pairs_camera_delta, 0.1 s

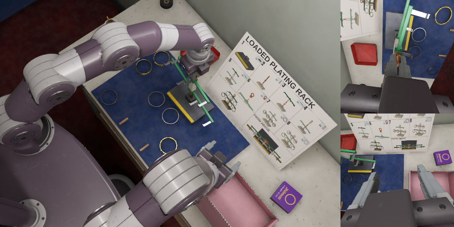R 152 121 1090, 46 -24 86, 74 63 -22, 80. L 79 -130 1244, -1 33 94, -83 52 -19, 7. Base. Camera 1387, 1 -34 -94

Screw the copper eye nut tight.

R: position x=+0 y=+0 z=+0 | L: position x=+0 y=+1 z=+1 rotation rx=-0.1 ry=+0.5 rz=+1.2 grip=-7 | base forward=+0 left=+0 turn_left=+0.0
